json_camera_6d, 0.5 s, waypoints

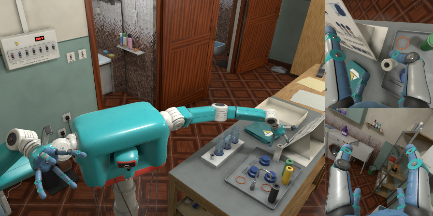R -275 185 742, 79 39 -47, -60 65 -46, 126, tips 0 -73 123, 72 0 123, 0 72 123, -72 0 123. L 737 181 1615, 58 62 53, 20 52 -83, 60, tips 0 37 123, 94 0 110, 0 -37 123, -92 0 112. Base. Camera 1996, 2 -85 -52
{"right": {"position": [-0.275, 0.185, 0.742], "rotation": [-0.128, -0.648, -0.750, -0.599, 0.654, -0.462], "gripper": 0.126, "thumb": [0.000, -0.073, 0.123], "index": [0.072, 0.000, 0.123], "middle": [0.000, 0.072, 0.123], "ring": [-0.072, 0.000, 0.123]}, "left": {"position": [0.737, 0.181, 1.615], "rotation": [0.788, -0.591, -0.174, 0.205, 0.517, -0.831], "gripper": 0.060, "thumb": [0.000, 0.037, 0.123], "index": [0.094, 0.000, 0.110], "middle": [0.000, -0.037, 0.123], "ring": [-0.092, 0.000, 0.112]}, "base": [0.000, 0.000, 0.000]}

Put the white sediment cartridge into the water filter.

{"right": {"position": [-0.276, 0.185, 0.742], "rotation": [-0.129, -0.649, -0.750, -0.599, 0.654, -0.463], "gripper": 0.126, "thumb": [0.000, -0.073, 0.123], "index": [0.072, 0.000, 0.123], "middle": [0.000, 0.072, 0.123], "ring": [-0.072, 0.000, 0.123]}, "left": {"position": [0.742, 0.182, 1.619], "rotation": [0.771, -0.616, -0.163, 0.231, 0.509, -0.829], "gripper": 0.060, "thumb": [0.000, 0.037, 0.123], "index": [0.097, 0.000, 0.108], "middle": [0.000, -0.036, 0.124], "ring": [-0.096, 0.000, 0.108]}, "base": [0.000, 0.000, 0.000]}
